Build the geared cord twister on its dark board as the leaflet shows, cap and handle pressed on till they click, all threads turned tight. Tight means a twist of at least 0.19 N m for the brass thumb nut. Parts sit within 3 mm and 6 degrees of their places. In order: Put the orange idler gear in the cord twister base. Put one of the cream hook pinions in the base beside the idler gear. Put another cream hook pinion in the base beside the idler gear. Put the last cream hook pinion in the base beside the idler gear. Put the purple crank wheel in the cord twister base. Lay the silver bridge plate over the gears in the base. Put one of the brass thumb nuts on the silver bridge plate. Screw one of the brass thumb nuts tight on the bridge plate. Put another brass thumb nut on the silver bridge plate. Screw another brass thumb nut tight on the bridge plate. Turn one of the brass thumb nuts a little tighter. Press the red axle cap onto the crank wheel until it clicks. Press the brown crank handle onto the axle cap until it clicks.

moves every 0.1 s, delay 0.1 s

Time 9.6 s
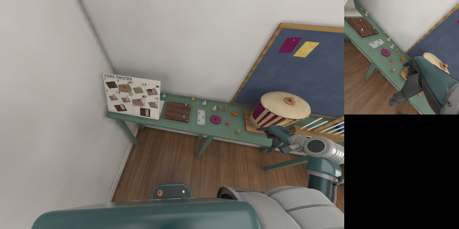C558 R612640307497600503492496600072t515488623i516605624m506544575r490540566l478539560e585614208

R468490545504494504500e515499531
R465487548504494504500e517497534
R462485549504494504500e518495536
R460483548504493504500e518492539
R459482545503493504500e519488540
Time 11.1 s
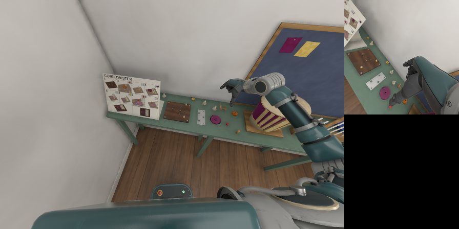C558 R576622360492600504478494597072t515488623i516605624m506544575r490540566l478539560e614582258

R524497503497509497500e513465504
R527497500498510497500e511468501
R530497498499510497500e510470497
R530497496499510497500e508476495
R530497495499510498500e507478494
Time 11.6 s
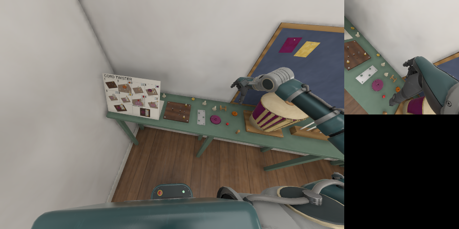C558 R589621361498600501494499600072t515488623i516605624m506544575r490540566l478539560e619569258

R528498494499509499500e506481493
R525498494500508499500e505484492
R520498494500507499500e503489495
R516498494500506499500e502492497
R511498495500504499500e502494496
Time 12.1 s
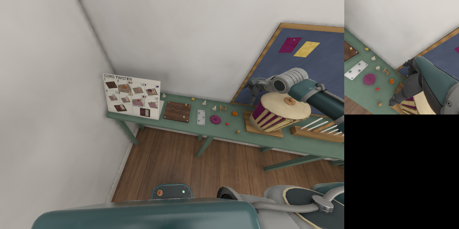C558 R603620358499600500510500600072t515488623i516605624m506544575r490540566l478539560e622559254

R505499497500502499500e501496498
hold
hold
hold
hold
hold
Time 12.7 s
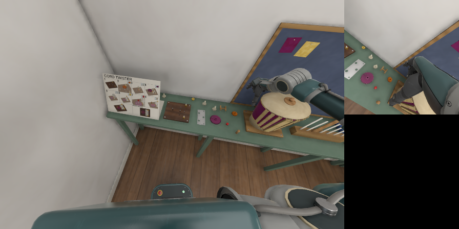C558 R605620357500600500512500599072t515488623i516605624m506544575r490540566l478539560e622558254

hold
R498498498
R497498497
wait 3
B501501499
B505505495
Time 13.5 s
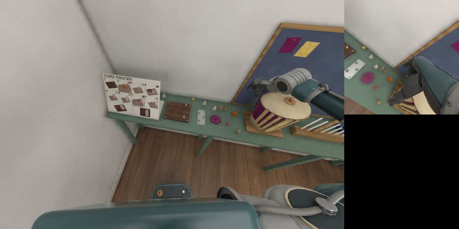C558 R605620357500600500512500599072t515488623i516605624m506544575r490540566l478539560e623557254

B514513488
B524522479
B534530472
B541536466
B547541461
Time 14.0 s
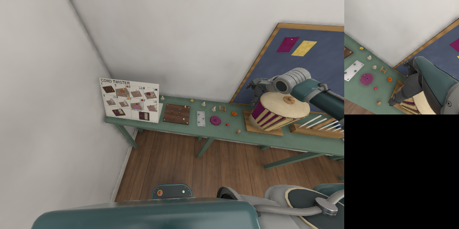C558 R604620358500600500511500599072t515488623i516605624m506544575r490540566l478539560e621558255

B550544458
B551544457
B549542458
B546539461
B540535466
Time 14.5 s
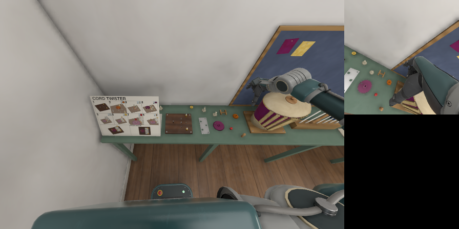C558 R605620357500600500511500599072t515488623i516605624m506544575r490540566l478539560e623557254

B533529472
B524522479
B515513487
hold
R500499498
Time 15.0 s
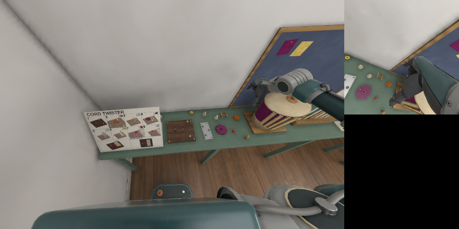C558 R606620356500600500512500599072t515488623i516605624m506544575r490540566l478539560e624557252

hold
hold
hold
hold
hold
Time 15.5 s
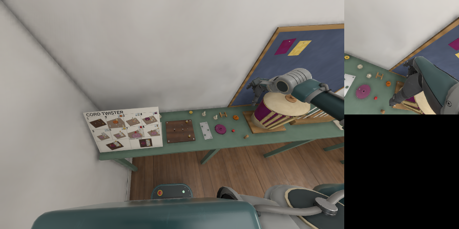C558 R605620357500600500511500599072t515488623i516605624m506544575r490540566l478539560e622557254

hold
hold
hold
hold
R498501499
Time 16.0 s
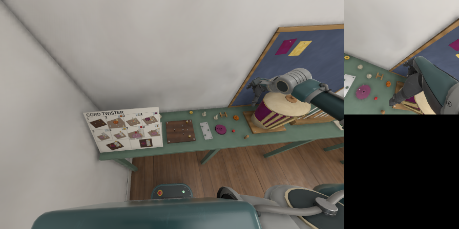C558 R605620357500600500511500599072t515488623i516605624m506544575r490540566l478539560e622557254

R499504499e500506500
R499509499e500511500
R499514499e500516500
R499518499e500519500
R498522498e500522500
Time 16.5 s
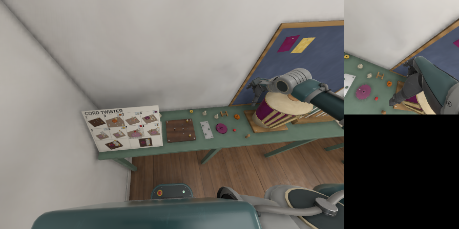C558 R605620357500600500511500599072t515488623i516605624m506544575r490540566l478539560e622557254

R499525498e500524500
R499527499e500525501
R499526499e500525500
R498523499e500525500
R499523499e500525500
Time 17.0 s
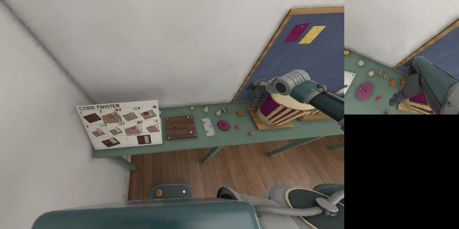C558 R605621357500600500511500599072t515488623i516605624m506544575r490540566l478539560e622558254

R499523499e500524500
R499523499e500524500
R499522499e500524500
R499522498e500524500
R499522498e500524500
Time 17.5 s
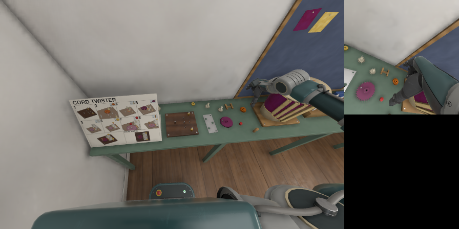C558 R605621357500600500511500599072t515488623i516605624m506544575r490540566l478539560e623558254

R499523499e500524500
R498523499e500525501
R498524499e500525501
R499523499e500525500
R499523499e500525500
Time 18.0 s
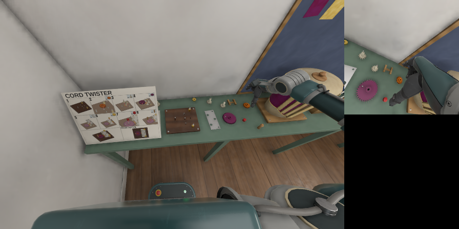C558 R605621357500600500511500599072t515488623i516605624m506544575r490540566l478539560e623556254

R499523499e500524500
R499523499e500524500
R499522499e500524500
R499523499e500524500
R499523499e500524500
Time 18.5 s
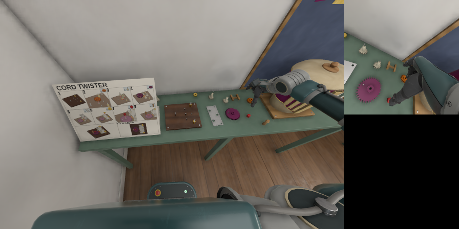C558 R605621357500600500511500599072t515488623i516605624m506544575r490540566l478539560e623556254

R499521499e500524500
R499517499e500523499
R499511499e500517499
R498507499e500510500
hold
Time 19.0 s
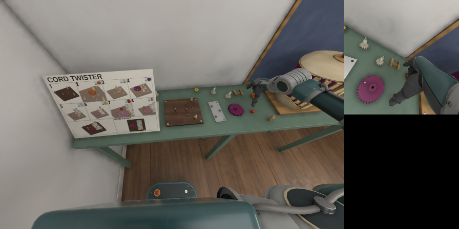C558 R605620357500600500511500599072t515488623i516605624m506544575r490540566l478539560e623557254

hold
hold
hold
R505502504500501500500
R513504511500502500500t500503501i500498501
R522506520500503500500t500508501i499492501
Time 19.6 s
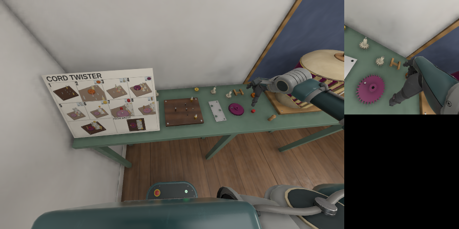C558 R606620358500600500512500599072t515488623i516605624m506544575r490540566l478539560e623558254

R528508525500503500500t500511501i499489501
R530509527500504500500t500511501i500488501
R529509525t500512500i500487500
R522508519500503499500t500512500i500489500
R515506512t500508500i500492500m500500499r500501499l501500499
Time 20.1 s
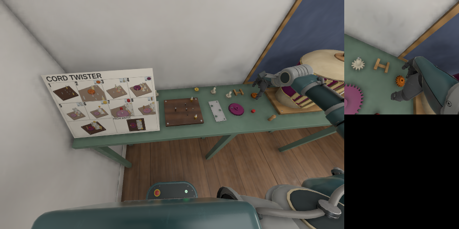C558 R621625371499600499517501598048t515504625i515588625m506544575r490540566l478539560e617566266

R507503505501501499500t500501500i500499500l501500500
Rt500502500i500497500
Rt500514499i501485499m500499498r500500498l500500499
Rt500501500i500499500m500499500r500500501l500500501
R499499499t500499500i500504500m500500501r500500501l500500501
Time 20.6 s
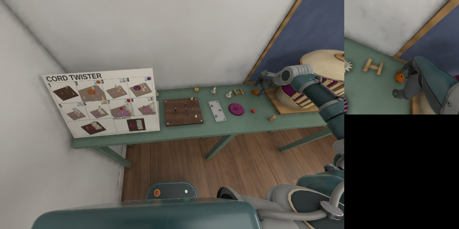C558 R624626374500600500519500598030t515515624i515576625m506544573r490540565l479539559e616567268

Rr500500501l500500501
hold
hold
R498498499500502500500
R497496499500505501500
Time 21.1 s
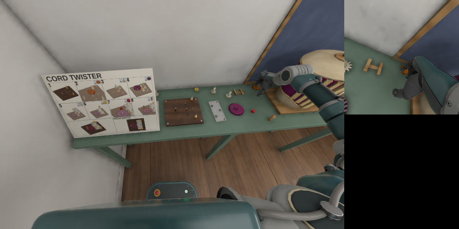C558 R624626374500600500519500598038t515510625i515583625m506544574r490540566l478539560e616567268

R495495499501509502500
R494493500501513502500
R493493500502515503500
R493493501502517503500
R495495501502518503500
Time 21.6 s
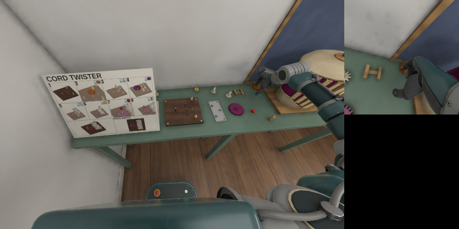C558 R622623374496600503539499592038t515510625i515584625m506544574r490540566l478539560e617567267

R495495502502518503500
R496497502503518504500
R498498503503518503500t500502500i500498500
R500500504503518503500t500505500i500496500m500500499l500500499e495504508
R500501505504517503500t500502500i500499500m500499500e495503510
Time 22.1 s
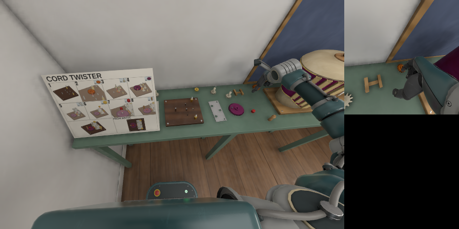C558 R621622376492599508564499577038t515511625i515583625m506544574r490540566l478539560e616568269

R503503506504517503500i500499500
R505504507504518502500l501500500
R508507509504518502500
R510509511504517502500m500501500
R515511514503514502500
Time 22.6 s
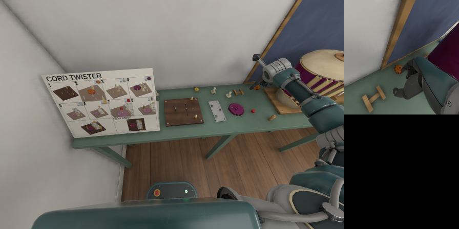C558 R623624380491598518585498553034t515513625i515581625m506543574r490540566l479539559e612571274

R518512515503510502500
R518510512502506502500
R515507508501503501500
R509503504501502501500
hold
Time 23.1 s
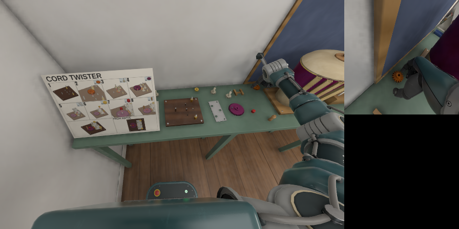C558 R632630387491597523592500538035t515513625i515581625m506544574r490540566l479539559e605575283

hold
hold
R498498499502500500500
R498498500505500501500
R501497501506500502500
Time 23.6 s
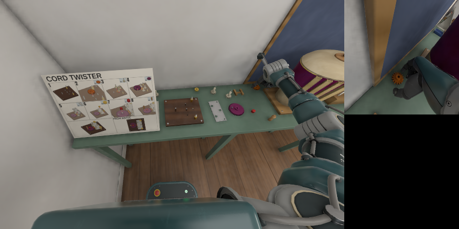C558 R633630388490596525593500537035t515513625i515581625m506544574r490540566l479539559e605575283

R505498501505501503500
R505498500
hold
hold
hold
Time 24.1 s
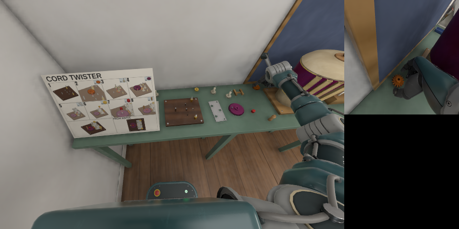C558 R634629389487594531593500537035t515513625i515581625m506544574r490540566l479539559e606575281

R499505499
R500511500
R501515500
R502513499
R500508499
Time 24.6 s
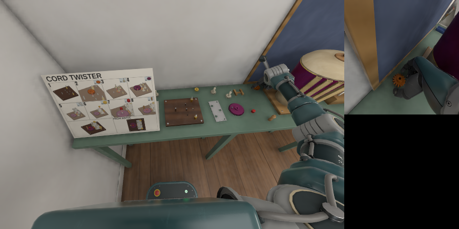C558 R635635389487594531593500537035t515513625i515581625m506544574r490540566l479539559e605577282

R499502499
hold
Rt500502500i500497500
Rt500505500i500495500
Ri500495500
Rt500505500i500495500
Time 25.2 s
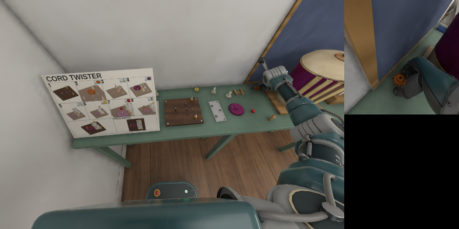C558 R635636389487594531593500537031t515515625i515578625m506544574r490540566l479539559e604578283

Rt500504500i500495500
Rt500504500i500495500
Rt500504500i500495500
Rt500502500i500498500
Rt500508499i501493499m500500498r500500498l500500499
Rt500513497i501487497m500500497r500500497l500500497
Rt500515497i501486497m500500497l501500497
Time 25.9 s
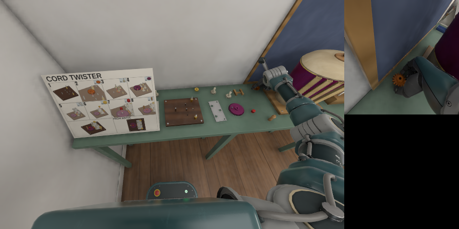C558 R635636389487594531593500537023t515520625i516573626m506544573r490540565l479539559e604578283

Rt501515497i501484497m500500497r500500497
Rm500500497r500500497l501501498
Ri502485497m500500497l500500498
Rm500500497r500500497l500500498
R499498498m500500497l500500498
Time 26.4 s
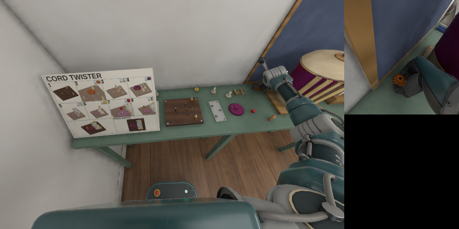C558 R635636389487594531593500537022t515521624i515571626m506544569r490540561l479540555e604578283

R498493498t501515497m500500497r500501497l500501498
R496487498
R493483497m500500497r500501498l500501498
R489484494
R480488489500499499500t502515497m500501498r500501498e510494490
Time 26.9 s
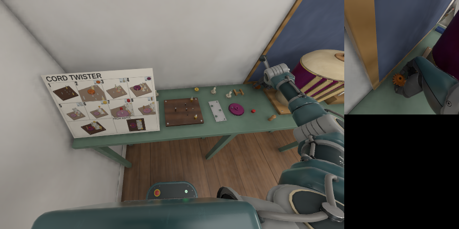C558 R634632389487594531593500537022t515521624i515571626m506544565r490541558l479540552e606576281

R470493484499499498500
R461493479499498498500
R457490477500496499500r499502499l500501499
R456481477500493500500
R457473478500491501500
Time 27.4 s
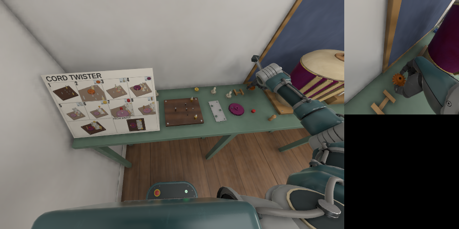C558 R618627381489595530592498539022t516521624i515571626m506545563r490542556l478541551e612574273

R455472479500490501500
R453478479500489501500
R450485479500489501500e505492493
R448491479500490501500e503494497
R447495480500490501500
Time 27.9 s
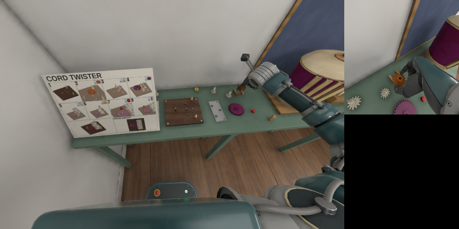C558 R592616369483594528583498556022t516521624i515571626m506545563r490543556l478542550e617569266

R446499480500489501500
R446501481500489501500
R447503481499489501500
R447504481499489501500
R447505481500489500500
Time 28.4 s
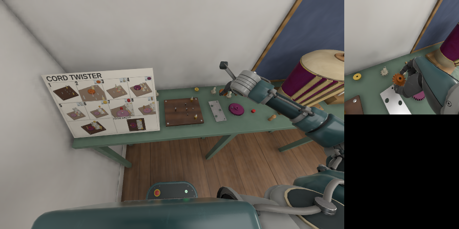C558 R567616361477594525572499569022t516521624i515571626m506545563r490543556l478542550e615572269

R446505480500490500500
R447505480500490501500e487514514
R447506481500490501500e485514515
R449508482500490501500
R453511485500491500500
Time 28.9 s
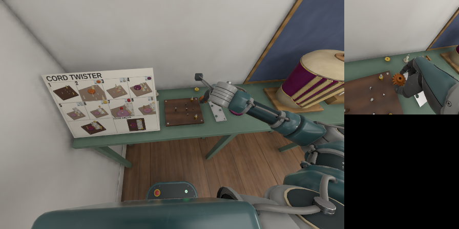C558 R538620350472594520557500582022t516521624i515571626m506545563r490543556l478542550e606582277

R460513488500492500500
R471513491500494500500
R482510494500496501500
R491506497
hold
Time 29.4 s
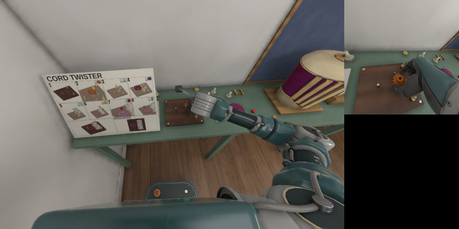C558 R523626346470594516548500588022t516521624i515571626m506545563r490543556l478542550e600589281

R499500499
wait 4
R500500500
hold
hold
hold
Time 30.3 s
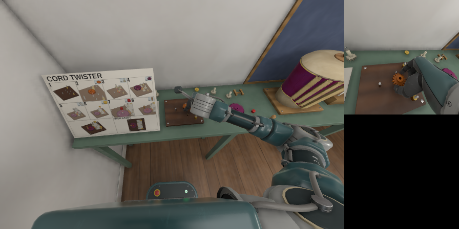C558 R522626346469594516548500588022t516521624i515571626m506545563r490543556l478542550e600589281

R499500499500500499500
R500503499500500498500
R500505500501500498500
R500505499501500498500
R499505499
R499506499
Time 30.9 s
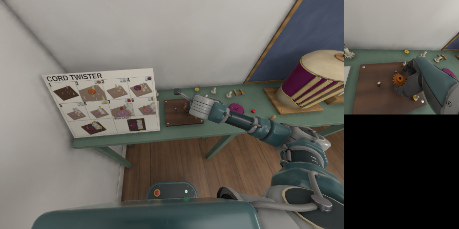C558 R522628346472595517547498588022t516521624i515571626m506545563r490543556l478542550e599590281

R499506499
R499505499e502498500
R499505499
R499505499
R499506499
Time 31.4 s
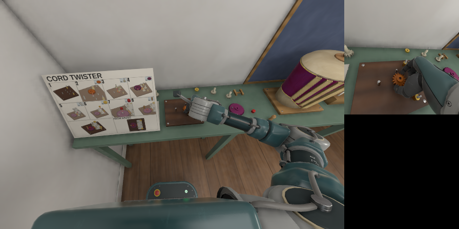C558 R522631346472595517548498588022t516521624i515571626m506545563r490543556l478542550e599590281

R499504499
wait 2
Rt501510498i501490498
Rt500503500i500497500
Rt500499500i500501500
Rt500499500i500501500
Rt500498500i500501500
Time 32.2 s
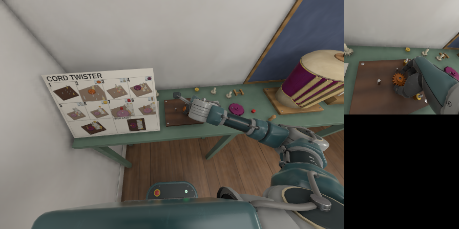C558 R522633346472595517547498588024t516520625i515573626m506545563r490543556l478542550e599591280

Rt500498500i500502500
Rt500494500i500506500m500499502r500499502l500499501
R500497499t500495500i500506500m500499506r500498504l500499503
R500491499i500504500m500498507r501496505l501498506
R501483500t500506500i500494500m500500509r500498509l501498508
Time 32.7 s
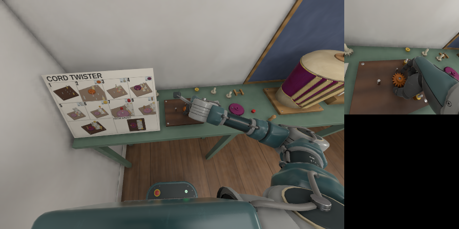C558 R522631346472595517548498588033t516514625i515580626m506543568r490541559l478540553e599590280

R506478501499499499500t500511500i500488500r500499507
R515477502499497498500t499505499i500497499
R528480506498495496500t500510498i501492498m500500499r500501500l501500500
R538484511497493495500t500503500i500496500m500500501r500500501l501500500
R544489517497492494500i500496500
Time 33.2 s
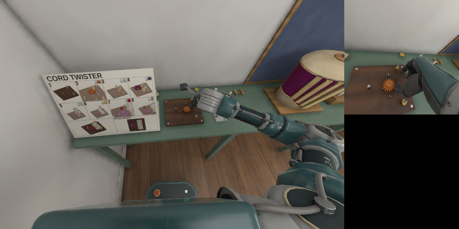C558 R531622348475596513543499590018t515524624i516570625m506544573r490540565l479539559e604584279

R546492521498492493500t499497501i499502501r500500501e521472486
R547494523498492493500t500506499i500494499m500500499r500500499
R547494524498491493500t499500500i499500500m500500499r500501500
R547494523498491493500t500506499i500494499r500500499
R547495522498491493500t500499500i500501500m500500501r500500501
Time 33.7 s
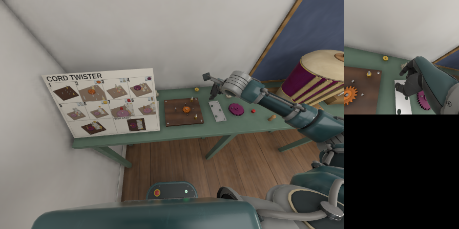C558 R556619359485599505529499596013t515527624i515566625m506543573r490540566l479539559e613571273

R547495522498492493500i500501500
R546496521499492493500
R542496520499492493500
R535497516499493494500
R525497512500495496500r500500499
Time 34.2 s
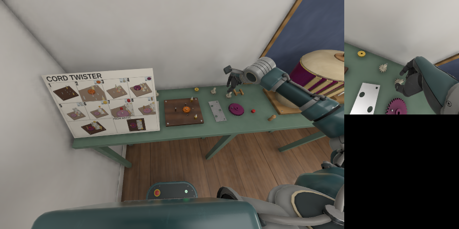C558 R580617369496600500514501599014t515527624i515567625m506543574r490540567l479539559e616566271

R517498507500497497500
R508498503
hold
hold
R499501499
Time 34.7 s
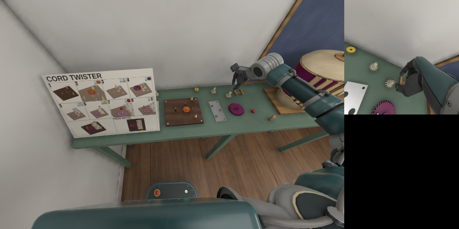C558 R586616372500600500510501599014t515527624i515567625m506543574r490540566l479539559e615566271

R499508498
R499516498500501499500
R499524498
R499528498
R499526498500501500500e498506501
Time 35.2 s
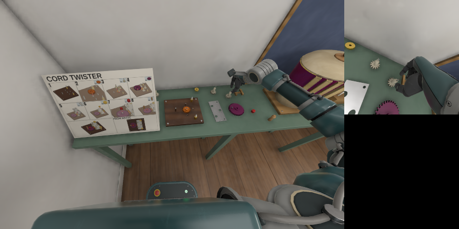C558 R586624372501600499511501599014t515527624i515567625m506543574r490540566l479539559e615568271

R499519499
R499509499
R499503499
hold
Rt500501500i500498500
Rt500504500i500496500
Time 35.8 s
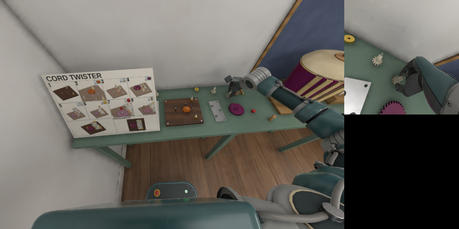C558 R587631372500600499512501599014t515527624i515567625m506543574r490540566l479539559e614570272

hold
Ri500496500
Rt500503500i500496500
Ri500496500
Rt500503500i500495500
